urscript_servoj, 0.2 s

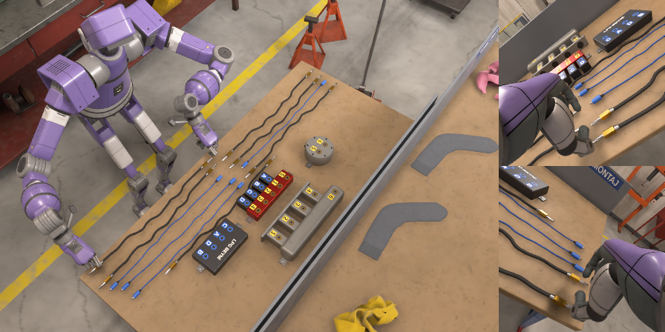R joints 35 58 15 80 63 -72 -17, 483 -550 83, 0 0 -100, 100 0 0, 14, tips 17 26 107, 17 67 108, 6 43 75, -10 40 66. L joints 88 32 -75 118 35 -90 75, 489 33 88, -1 -2 -100, -100 5 0, 16, tips 17 -24 107, 17 -67 108, 6 -43 74, -10 -41 66. Torso joints 445. Base. Camera 1335 -668 1639, -36 41 -84, 77 64 -3
servoj([0.6135, 1.0152, 0.2596, 1.3995, 1.1061, -1.2571, -0.2909]) # right
rq_move(217) # right
set_thumb([0.017, 0.026, 0.107]) # right
set_index([0.017, 0.067, 0.108]) # right
set_middle([0.006, 0.043, 0.075]) # right
set_ring([-0.010, 0.040, 0.066]) # right
servoj([1.5348, 0.5617, -1.3096, 2.0542, 0.6044, -1.5732, 1.3099]) # left
rq_move(212) # left
set_thumb([0.017, -0.024, 0.107]) # left
set_index([0.017, -0.067, 0.108]) # left
set_middle([0.006, -0.043, 0.074]) # left
set_ring([-0.010, -0.041, 0.066]) # left
set_torso([0.445])
set_base([0.000, 0.000, 0.0000])

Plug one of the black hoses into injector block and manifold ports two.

servoj([0.6148, 1.0125, 0.2564, 1.3937, 1.1051, -1.2508, -0.2988]) # right
rq_move(241) # right
set_thumb([0.017, 0.030, 0.105]) # right
set_index([0.018, 0.062, 0.106]) # right
set_middle([0.006, 0.043, 0.074]) # right
set_ring([-0.010, 0.040, 0.065]) # right
servoj([1.5342, 0.5032, -1.3394, 2.0185, 0.5607, -1.6158, 1.3565]) # left
rq_move(226) # left
set_thumb([0.018, -0.027, 0.106]) # left
set_index([0.018, -0.065, 0.107]) # left
set_base([0.000, 0.000, 0.0002])
